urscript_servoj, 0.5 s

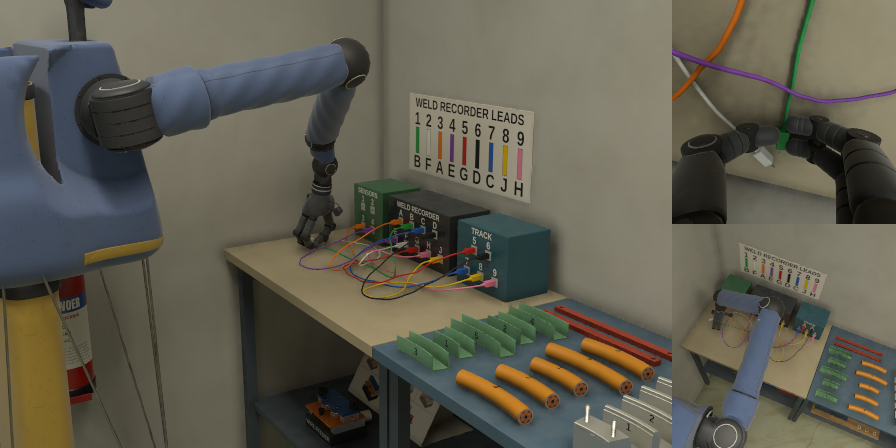R joints 100 1 -127 84 -41 17 -16, 778 193 6, -4 21 -98, -97 -24 -1, 5, tips 0 -16 159, 15 11 159, -15 13 160. Torso joints 767. Base. Camera -503 -1916 739, 52 81 -26, 84 -55 -2
servoj([1.7505, 0.0124, -2.2219, 1.4603, -0.7226, 0.3004, -0.2867])
rq_move(246)
set_thumb([0.000, -0.016, 0.159])
set_index([0.015, 0.011, 0.159])
set_middle([-0.015, 0.013, 0.160])
set_torso([0.767])
set_base([0.000, 0.000, 0.0000])

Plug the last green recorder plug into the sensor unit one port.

servoj([1.7679, 0.0187, -2.2101, 1.4707, -0.7339, 0.3094, -0.2790])
rq_move(255)
set_thumb([0.000, 0.001, 0.147])
set_index([0.015, -0.001, 0.152])
set_middle([-0.015, -0.002, 0.152])
set_base([0.000, 0.000, -0.0003])
